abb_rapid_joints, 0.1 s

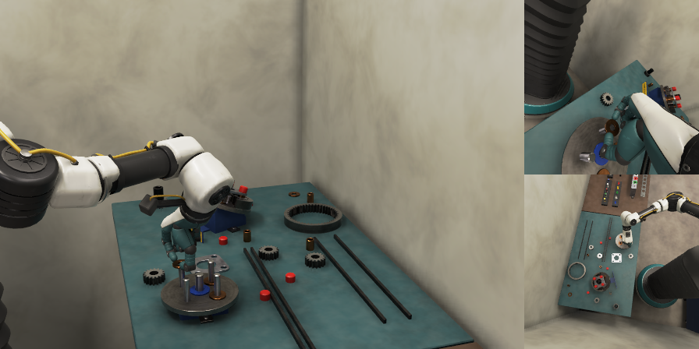R joints -6 61 96 95 -76 -75, 339 -429 921, -1 -3 -100, 26 96 -3, 16, tips 17 25 107, 17 67 108, 6 44 64, -10 42 57, -22 42 52. Torso joints 459. Base. Camera -375 -1302 1491, 69 64 -33, 68 -74 -1
MoveAbsJ [-6.2,61.3,95.5,94.7,-75.6,-75.3], vmax, fine, tool0;
g_MoveTo 15.7;
Set_thumb [17.2,25.0,106.9];
Set_index [17.4,67.0,107.8];
Set_middle [6.3,44.5,64.3];
Set_ring [-9.8,41.9,57.4];
Set_little [-21.9,41.5,52.0];
Set_torso [458.6];
Set_base [0.0,0.0,0.0];

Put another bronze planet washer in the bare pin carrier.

MoveAbsJ [-5.3,59.0,94.0,92.6,-76.6,-76.4], vmax, fine, tool0;
g_MoveTo 0.4;
Set_thumb [17.1,27.3,105.5];
Set_index [17.5,62.7,106.3];
Set_middle [6.3,44.5,64.2];
Set_ring [-9.9,41.6,57.5];
Set_little [-21.4,41.1,52.4];
